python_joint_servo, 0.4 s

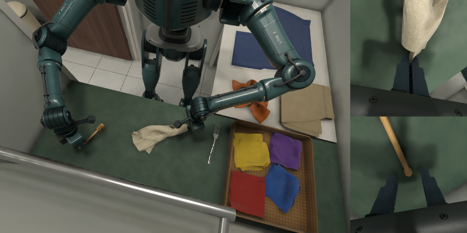R joints 53 41 -59 77 53 -82 -114, 562 -305 835, 19 -9 -98, 58 82 3, 36. L joints 74 41 -103 108 71 -72 5, 393 159 817, -1 0 -100, -91 -42 1, 2. Torso joints 421. Base. Camera 638 89 1530, -36 -2 -93, -17 99 5
right.servo_j([0.928, 0.709, -1.036, 1.347, 0.917, -1.424, -1.992])
right.gripper.move(0.036)
left.servo_j([1.297, 0.723, -1.803, 1.882, 1.242, -1.257, 0.095])
left.gripper.move(0.002)
torso.move(0.421)
base.move(0.000, 0.000, 0.000)

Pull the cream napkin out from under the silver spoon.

right.servo_j([0.922, 0.684, -0.974, 1.413, 0.991, -1.524, -1.777])
right.gripper.move(0.046)
left.gripper.move(0.000)
